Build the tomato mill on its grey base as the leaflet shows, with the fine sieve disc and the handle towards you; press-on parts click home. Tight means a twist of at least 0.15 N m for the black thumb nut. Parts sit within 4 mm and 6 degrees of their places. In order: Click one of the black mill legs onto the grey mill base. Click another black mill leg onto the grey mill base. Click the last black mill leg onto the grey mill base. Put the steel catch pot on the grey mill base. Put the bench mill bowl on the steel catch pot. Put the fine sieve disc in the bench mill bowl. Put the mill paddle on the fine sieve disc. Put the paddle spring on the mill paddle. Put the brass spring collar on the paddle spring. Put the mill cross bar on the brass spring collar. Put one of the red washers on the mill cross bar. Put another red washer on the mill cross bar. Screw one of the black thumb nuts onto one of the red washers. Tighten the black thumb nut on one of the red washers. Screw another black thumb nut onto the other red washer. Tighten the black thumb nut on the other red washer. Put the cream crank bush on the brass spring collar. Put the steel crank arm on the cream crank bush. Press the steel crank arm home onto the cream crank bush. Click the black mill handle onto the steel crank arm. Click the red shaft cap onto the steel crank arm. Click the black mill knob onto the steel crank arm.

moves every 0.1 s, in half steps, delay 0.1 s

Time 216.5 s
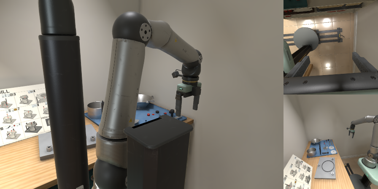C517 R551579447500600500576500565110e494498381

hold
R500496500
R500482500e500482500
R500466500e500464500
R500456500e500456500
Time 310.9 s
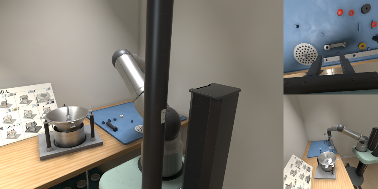C517 R528615548500600499580501560044e483529475

R585534548502488499500e567550549
R582532548502490499500e573548544
R576528544503490501500e576546540
R558522534501492502500
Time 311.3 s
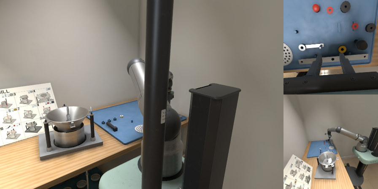C517 R546622559500600500575500567044e499540485

R538516522500494500500
R519508512
R505502504502500499500
hold
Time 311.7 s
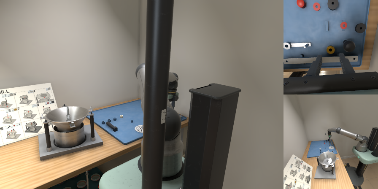C517 R551625562500600500573500568044e505544488

hold
R500506500
R499516498
R497536499
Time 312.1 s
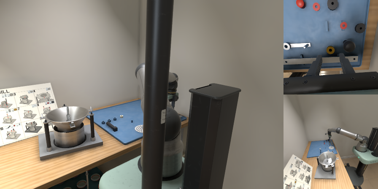C517 R551626562500600500573500568044e505544488

R498550501
R501548502
R500540500
R497530499
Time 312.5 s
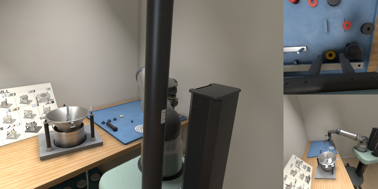C517 R551636562500600500573500568044e506549489

R500520500
R502510499
hold
hold
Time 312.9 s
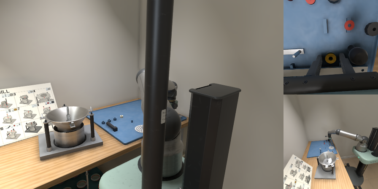C517 R551639562500600500573500568044e506551489

R500500500500500500460
R500500500500500500460
R500500500500500500473
hold
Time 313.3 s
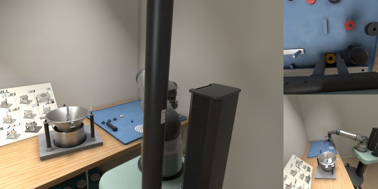C517 R551639562500600500573500568026e506551489

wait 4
R497476499e491490496
R490452494e482474492
R464440481
R442442466
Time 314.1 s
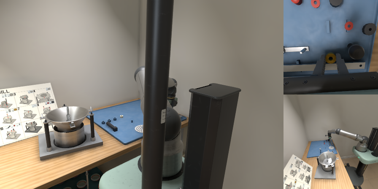C517 R547631560500600501573500568026e501544487

R424448456
R417456451e422446455
R414462450e424454451
R412464451e428454446
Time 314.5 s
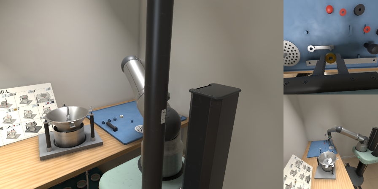C517 R529620550500600501573500568026e484531477

R414464450498502501500e433458443
R414464450
R413466448
R414464450
